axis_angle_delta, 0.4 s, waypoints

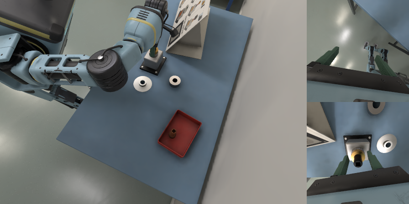R 522 -31 962, -1 0 -100, -20 -98 0, 55. L 301 384 1082, 0 0 -100, 0 -100 0, 110. Base. Camera 526 -622 1616, 0 44 -90, 100 3 2

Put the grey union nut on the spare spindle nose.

right position: 0.3 -0.3 4.1; rotation: 0.01 -0.01 1.00 2.2
